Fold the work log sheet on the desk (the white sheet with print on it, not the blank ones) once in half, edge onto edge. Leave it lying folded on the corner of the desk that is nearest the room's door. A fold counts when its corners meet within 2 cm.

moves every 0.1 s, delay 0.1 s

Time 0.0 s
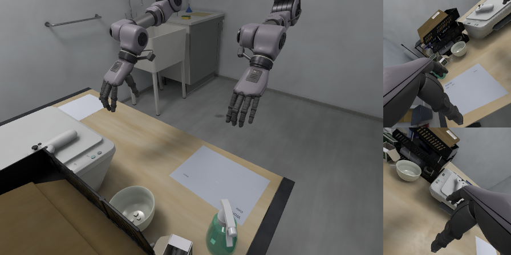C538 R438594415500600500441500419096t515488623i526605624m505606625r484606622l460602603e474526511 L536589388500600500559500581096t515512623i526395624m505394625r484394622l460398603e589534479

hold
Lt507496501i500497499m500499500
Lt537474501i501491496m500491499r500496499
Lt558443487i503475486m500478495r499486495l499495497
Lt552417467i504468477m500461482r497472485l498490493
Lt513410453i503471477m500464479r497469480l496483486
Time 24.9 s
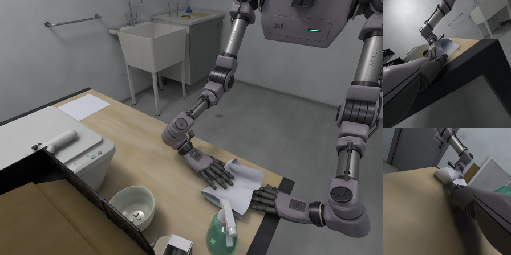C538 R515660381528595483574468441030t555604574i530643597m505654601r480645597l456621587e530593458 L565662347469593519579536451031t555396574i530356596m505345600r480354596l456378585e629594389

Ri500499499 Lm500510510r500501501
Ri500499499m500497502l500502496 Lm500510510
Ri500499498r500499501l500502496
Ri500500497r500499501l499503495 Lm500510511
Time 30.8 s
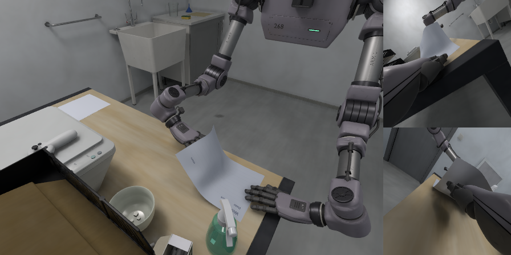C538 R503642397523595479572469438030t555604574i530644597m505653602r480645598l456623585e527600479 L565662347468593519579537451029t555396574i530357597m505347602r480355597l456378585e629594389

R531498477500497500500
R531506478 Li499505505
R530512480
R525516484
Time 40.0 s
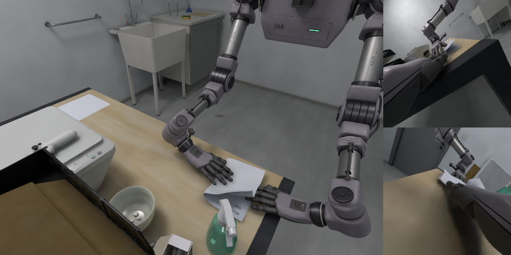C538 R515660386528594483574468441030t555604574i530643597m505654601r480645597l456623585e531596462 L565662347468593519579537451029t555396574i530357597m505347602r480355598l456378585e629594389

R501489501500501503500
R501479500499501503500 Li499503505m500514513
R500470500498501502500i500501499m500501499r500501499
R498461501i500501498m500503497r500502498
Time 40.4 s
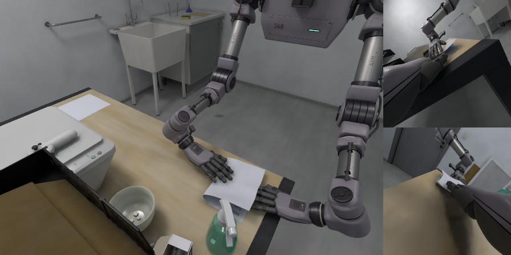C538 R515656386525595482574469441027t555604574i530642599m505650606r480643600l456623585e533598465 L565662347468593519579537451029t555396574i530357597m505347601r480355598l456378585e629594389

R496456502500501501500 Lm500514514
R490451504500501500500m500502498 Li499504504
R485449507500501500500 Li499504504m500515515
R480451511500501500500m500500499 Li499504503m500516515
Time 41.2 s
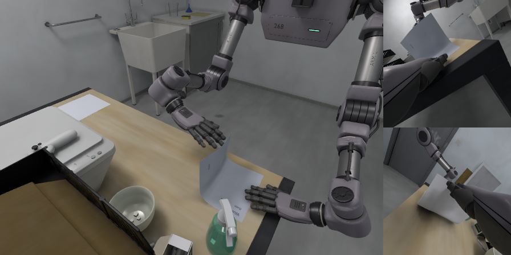C538 R504619391523595480573470439029t555604574i530643597m505653602r480645598l456623585e524597472 L565662347468593519579537451029t555396574i530358598m505347603r480355597l456378585e629594389

R473496522 Li499504502m500514513
R476504520500502500500 Li499501499
R478509517 Li499501499
R484508513
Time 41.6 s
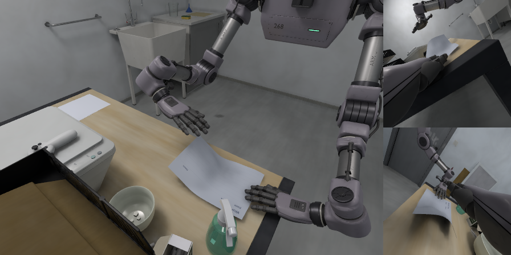C538 R492616400523595479571469437029t555604574i530643597m505653602r480645598l456623585e513594482 L565662347468593519579537451029t555396574i530358597m505347602r480355597l456378585e629594389

R493504506 Li499501501
Li499500501
Li499500501
Li499501503
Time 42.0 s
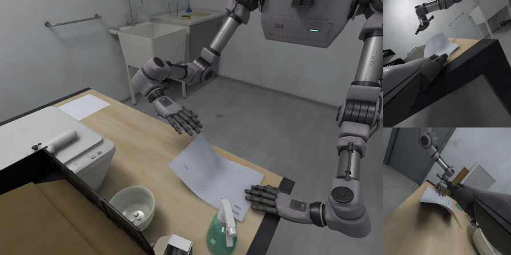C538 R487618403523595479571469437029t555604574i530643597m505653602r480645598l456623585e510593485 L565662347468593519579537451029t555396574i530357596m505346601r480355597l456378585e629594389

hold
Li499502503
Li499502503
Li499502503m500516514
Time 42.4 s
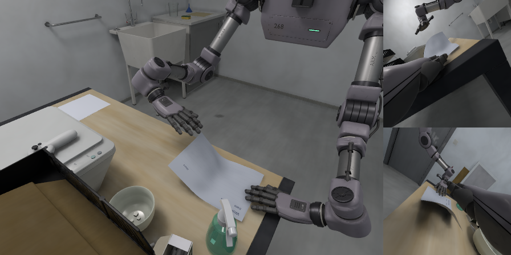C538 R488618403523595479571469437029t555604574i530643597m505653602r480645598l456623585e510593484 L565662347468593519579537451030t555396574i530357596m505346601r480355597l456378585e629594389

Li499502503
Li499503503
Li499503503m500516515
Li499503503
Li499503503m500516515
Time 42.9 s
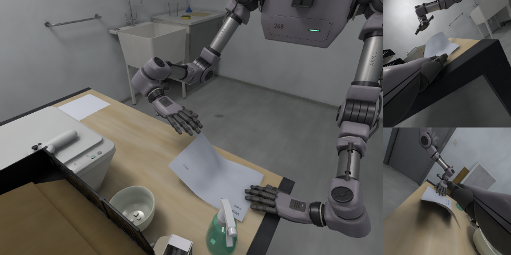C538 R487618403523595479571469437029t555604574i530643597m505653602r480645598l456623585e510593484 L565662347468593519579537451029t555396574i530357597m505347602r480355597l456378585e629594389

Li499503503
Li499503503
hold
Li499502503
R500508501 Li499502504
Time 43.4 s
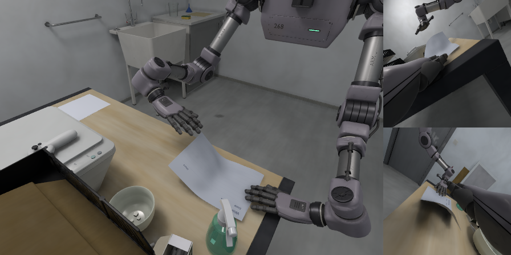C538 R488618403523595479571469437029t555604574i530643597m505653602r480645598l456623585e510593484 L565662347468593519579537451029t555396574i530357597m505347602r480355597l456378585e629594389

R499526503500501500500
R497540505 Li499503504
R495547507500502500500 Li499502503
R492545507500502500500 Li499503503
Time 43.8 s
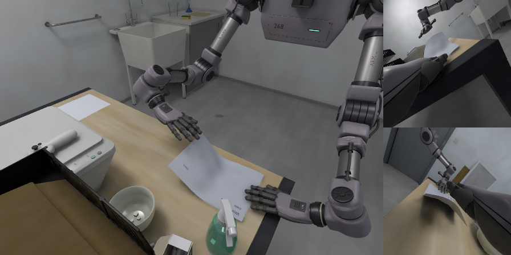C538 R487627403523595479570469436029t555604574i530643597m505653602r480645598l456623585e512594485 L565662347468593519579537451030t555396574i530356597m505346602r480355597l456378585e629594389

R490547510500502499500 Li499503503
R490545511499502499500 Li499503502
R491542510499503500500 Li499502502
R493538508 Li499502501
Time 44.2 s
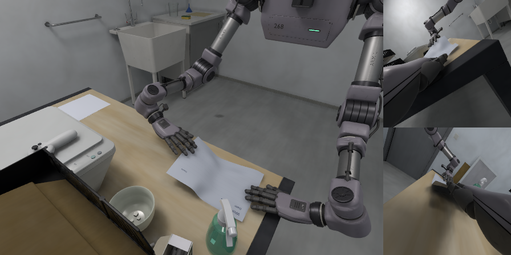C538 R483647407524595478568468434029t555604574i530643597m505653602r480645598l456623585e512594483 L565662347468593519579537451029t555396574i530357598m505347602r480355597l456378585e629594389

R495533506500502500500 Li499502501
R497525504 Li499502500
R499520503500501501500 L503507502i499502500
R500514502 L503503502i499502499
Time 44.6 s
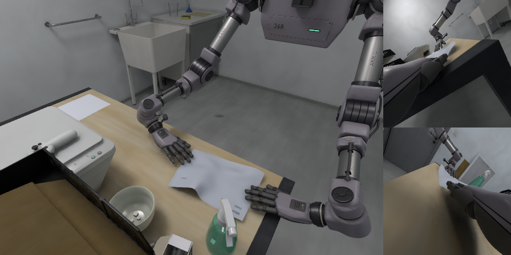C538 R481660409524594477566467433029t555604574i530643597m505653601r480645598l456623585e510591479 L565662347468593519579537451029t555396574i530357597m505347602r480355597l456378585e629594389

Rm500498503 L503494501i499501500m500515514
Ri500497504m500496506 L506488500
R501505503503501501500i499496506m500495507r500496504 L510486497i500498500
Ri499495507m500494508r501496505 L515487493499499497500m500506505
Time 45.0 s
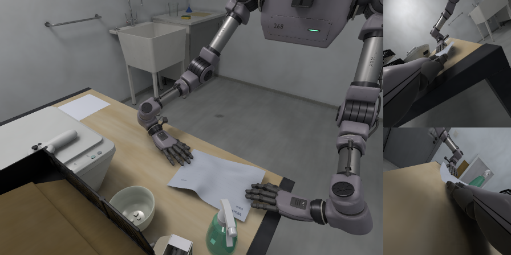C538 R480663409524594474566465434033t555604574i531647592m505657597r480648594l456623585e509590477 L565659347470594518579535450025t555396574i530359597m505354610r480355597l456378585e631595391

R501505502i499494508r501494506 L522489488499498498500
Ri499493508m500493508r501494507 L524492488500497499500m500493494
Rm500494507r501493507 L521497490500497499500m500490491
Rm500494507 L514502494m500490491
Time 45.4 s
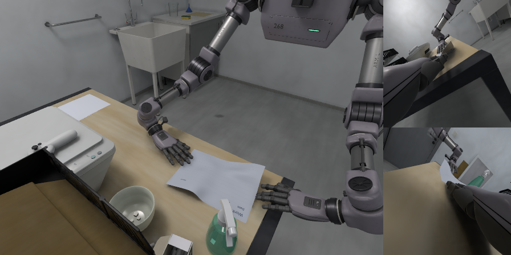C538 R480662409525593474565464433032t555604574i531646594m505657598r480647595l456623585e508590477 L573654343472595516582532452023t555396574i530357597m505359614r480355597l456378585e638596390

Ri499493508m500491509r501494507 L509508497499499499500m500492492
Ri499492508m500491509r501494507 L506509499499499499500
Ri499492509r501493508 L502506500500499499500
Rm500491509 L501502500
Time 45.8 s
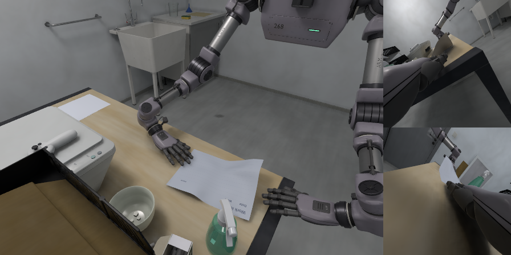C538 R481662408525593473565464434031t555604574i530645595m505655600r480646596l456623585e508590477 L578656341473595515583531454029t555396574i530357597m505348603r480355597l456378585e641596390

Ri499492509m500491510 Lm500499499
hold
Rm500491510
Ri499492509r501494507
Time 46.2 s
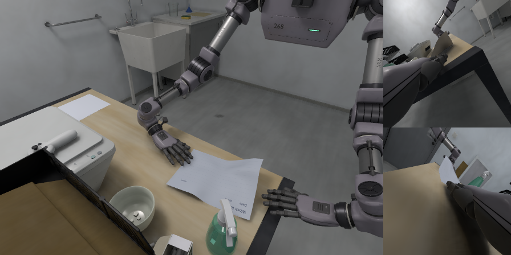C538 R481662408525593473565463434030t555604574i530644596m505654601r480645597l456623585e508590477 L578657340473595515583531454029t555396574i530357597m505346602r480355597l456378585e640596389

Ri499491509m500490510 L500501502
hold
hold
L501500501
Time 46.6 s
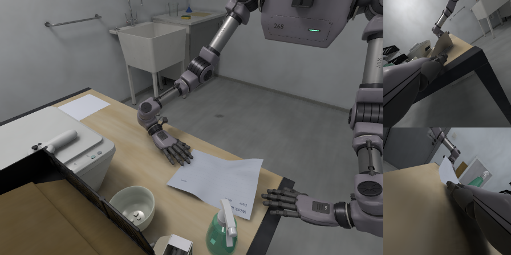C538 R481662408525593473565463434030t555604574i530643597m505654601r480645598l456623585e508590477 L578657341473595515583531454030t555396574i530357597m505346602r480355597l456378585e640596390

hold
hold
R508508502505502503500 L502503503
R517508499505503503500 L503506504500499500500
R524509497505503502500m500491509 L504506505
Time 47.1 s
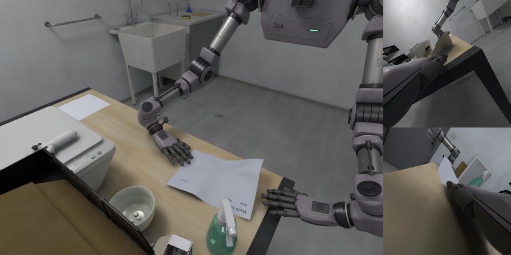C538 R481662408524593472564463433029t555604574i530643598m505653602r480644599l456623585e509591478 L577657341473595515583531454030t555396574i530357597m505346602r480355597l456378585e641596390

R527509496505503502500m500491509 L506505503
R525509496505503503500i499493507r501495504
R525509497505503504500r501496504 L502501501
R525509497505502503500 L501500501
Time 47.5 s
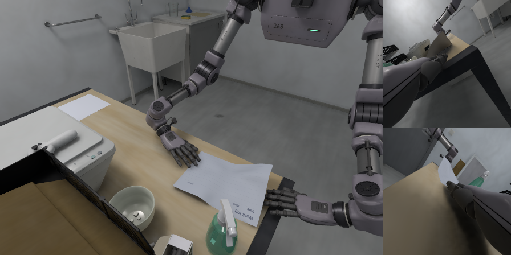C538 R490662405524593471561463430028t555604574i530642598m505652603r480643599l456623585e516596483 L578659342473595515584531455030t555396574i530357597m505346602r480355597l456378585e642596391

R526509497505502503500i499494506m500492508 L501500501
R525509497505502503500r500497503 L501500501
R524509498505502503500 L501499501
R517509499 L501500501
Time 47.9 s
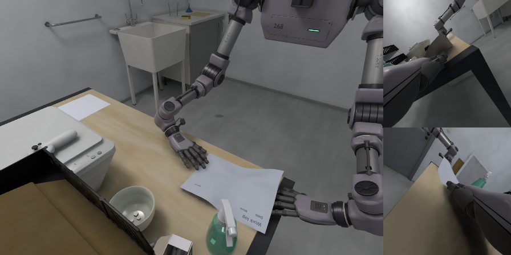C538 R498662403523593470558462428029t555604574i530642598m505653603r480644599l456623585e524600487 L578659342473595515584531455030t555396574i530357597m505346602r480355597l456378585e641597391

Rm500493508
Ri499495506r500497503
Rr500498503
R504508503506500503500
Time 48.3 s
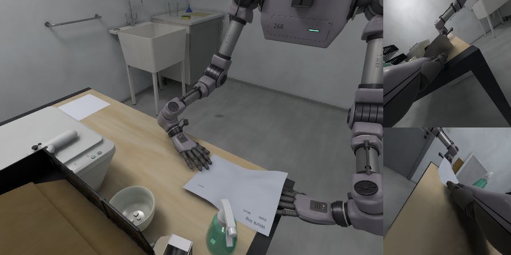C538 R500662403523593470557462427030t555604574i530643597m505654602r480644598l456623585e527602487 L578659343473595515584531455030t555396574i530357597m505346602r480355597l456378585e641597391

hold
L503500500
hold
L503500500
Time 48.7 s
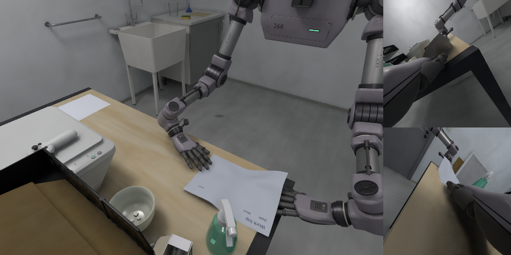C538 R500662403522593470557463427030t555604574i530644597m505654601r480645598l456623585e527602487 L578659342473595515584531455030t555396574i530357597m505346602r480355597l456378585e641597391

Rm500491508
Ri499493506r500496503
hold
hold
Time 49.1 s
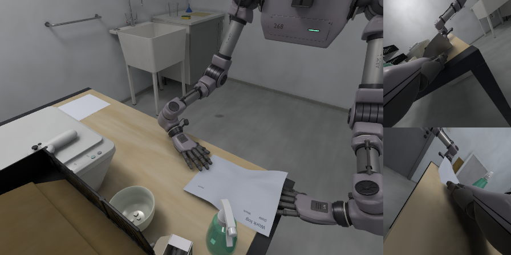C538 R501662402522593470557463427029t555604574i530643597m505653601r480645598l456623585e527602487 L578659342473595515584531455030t555396574i530357597m505346602r480355597l456378585e642597391

hold
Ri499494507m500493508
hold
L499497501
Rm500491510 L496489501
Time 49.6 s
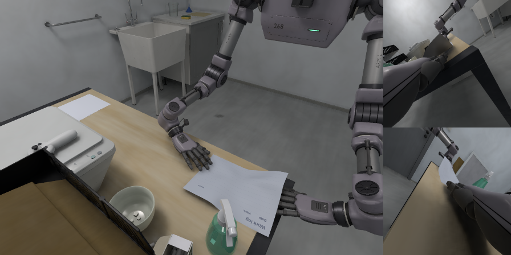C538 R501662403522593470557463427030t555604574i530643596m505654601r480644597l456623585e527602487 L578659342473595515584531455030t555396574i530357597m505346602r480355597l456378585e642597391

L491482502
Rr500497504 L487476504
L483472507
L478471513
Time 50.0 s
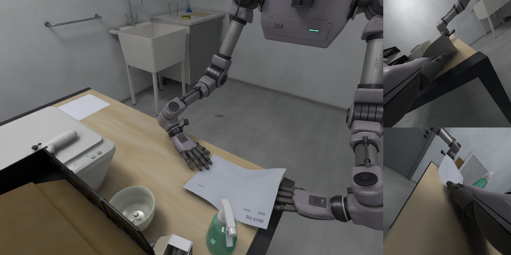C538 R501662403522593470557463427030t555604574i530643597m505654602r480644597l456623585e527602487 L574652343473595515584531455030t555396574i530357597m505346602r480355597l456378585e641597393

L472473518
Ri499493507 L467480523
L465488525
L465496525
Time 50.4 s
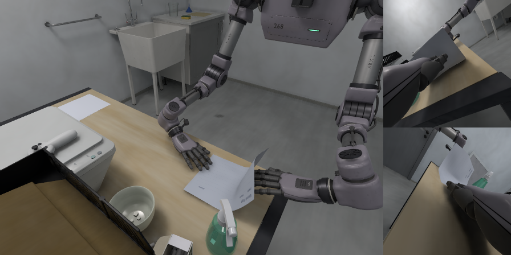C538 R501662402522593470557463427030t555604574i530643597m505654602r480645597l456623585e527602487 L563641349473595514584531455030t555396574i530357597m505346602r480355597l456378585e634599398

L467503523
Rm500490510 L471509520
L477513517
L483516513
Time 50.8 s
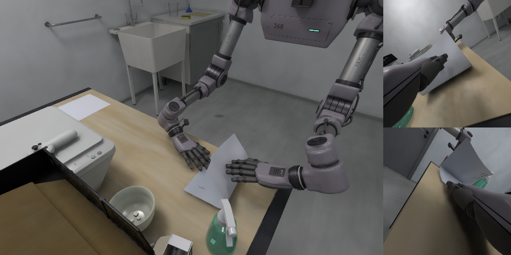C538 R501662402522593470557463427030t555604574i530643597m505654602r480644598l456623585e527602487 L548641359473595515584531455030t555396574i530357597m505346602r480355597l456378585e622600406

Rr500498503 L489515509
Ri499494507 L494514506
L497510504
L500506502
